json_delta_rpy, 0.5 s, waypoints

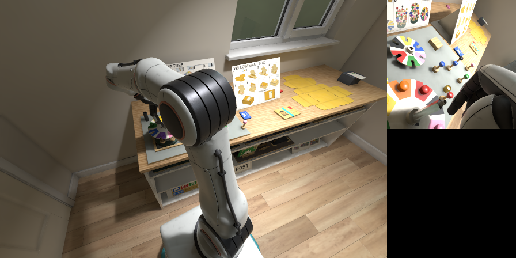R 552 1 181, -17 -1 -99, 5 -100 0, 22, tips 22 36 177, 21 97 178, 9 62 104, -14 57 94, -31 56 84. Camera 13 122 688, 62 -31 -72, -44 -90 0

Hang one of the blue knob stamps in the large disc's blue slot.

{"arm": {"position": {"x": 25.4, "y": -116.3, "z": 0.2}, "rotation": {"roll": -0.2, "pitch": -4.9, "yaw": -8.0}, "thumb": {"thumb_x": 0.2, "thumb_y": -0.1, "thumb_z": 0.0}, "index": {"index_x": -0.3, "index_y": -0.6, "index_z": -0.1}, "middle": {"middle_x": 0.0, "middle_y": 0.2, "middle_z": 0.7}, "ring": {"ring_x": 0.0, "ring_y": 0.1, "ring_z": 0.4}, "little": {"little_x": 0.5, "little_y": 0.1, "little_z": -0.1}}}
